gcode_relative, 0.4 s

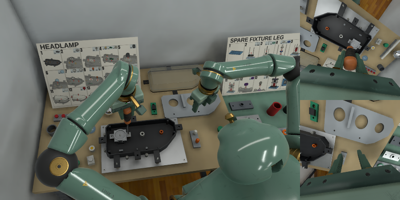R 479 -97 128, 1 0 -100, 27 -96 0, 44. L 503 210 204, 0 1 -100, -5 100 0, 29. Base. Camera 89 314 902, 52 -24 -82, -37 -93 4

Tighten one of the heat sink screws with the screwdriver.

T2 G91 G1 X-0.7 Y-1.0 Z0.3 A0.0 B-0.4 C49.5 S0.1
